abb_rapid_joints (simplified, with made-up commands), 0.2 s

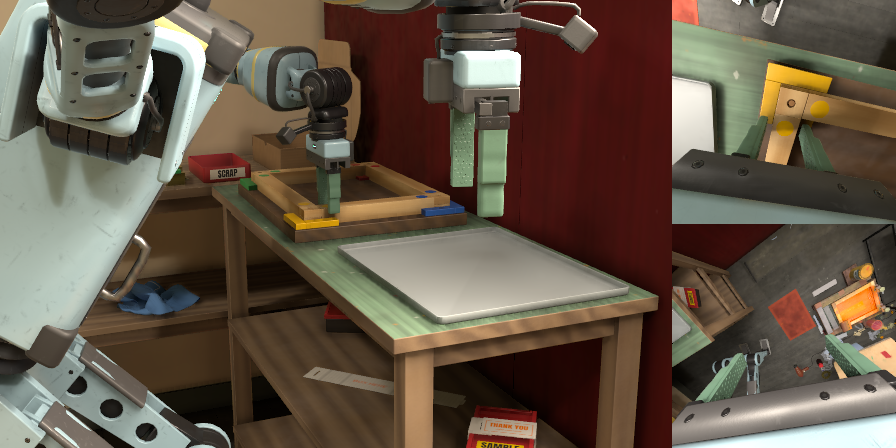R joints 16 117 26 109 117 -88 28, 436 -419 258, 0 0 -100, 0 -100 0, 110. L joints 106 89 -83 136 -98 83 63, 340 381 59, 1 0 -100, -27 96 0, 45. Torso joints 316. Base. Camera 271 -1186 428, 5 97 -25, 100 -6 -2
T_ROB_R: MoveAbsJ [16.1,117.3,25.9,108.9,116.8,-87.8,28.5], v10, fine, tool0;
T_ROB_R: g_MoveTo 110.0;
T_ROB_L: MoveAbsJ [105.8,89.5,-83.2,136.4,-98.0,82.7,63.2], v10, fine, tool0;
T_ROB_L: g_MoveTo 45.2;
Set_torso [316.0];
Set_base [0.0,0.0,0.0];

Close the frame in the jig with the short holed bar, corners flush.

T_ROB_L: MoveAbsJ [107.6,90.3,-80.5,137.3,-94.5,85.8,62.9], v150, fine, tool0;
